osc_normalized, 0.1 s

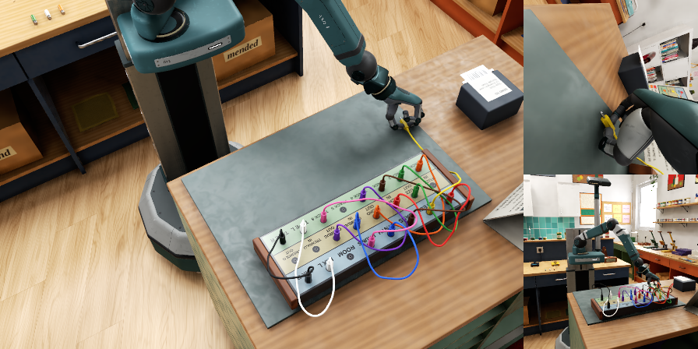R 493 501 8, 44 -7 -90, 16 99 0, 1, tips 18 34 106, 18 57 107, 7 43 65. Base. Camera 1245 -135 1147, -56 16 -81, 38 92 -7

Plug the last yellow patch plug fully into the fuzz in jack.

[0.000, -0.003, 0.002, 0.013, 0.054, -0.065, 1.00, 0.000, 0.000, 0.000, 0.000, 0.000, 0.000, 0.000, 0.000, 0.000, 0.000, 0.000, 0.000]
